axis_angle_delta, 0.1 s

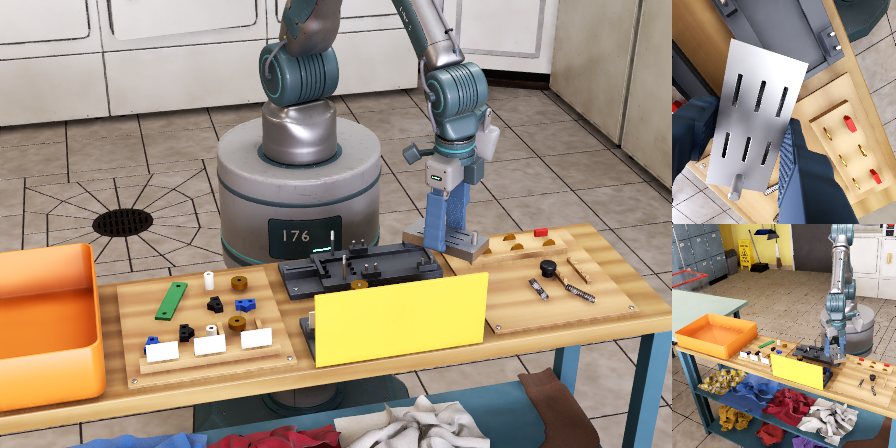R 481 226 904, -6 6 -100, -77 64 9, 58. Base. Camera 1927 -116 1725, -87 9 -48, 10 99 0

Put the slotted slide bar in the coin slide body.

position: -2.8 -3.9 -0.1; rotation: -0.02 0.00 1.00 22.8; gripper: 4.8
base: 0.0 0.0 0.0
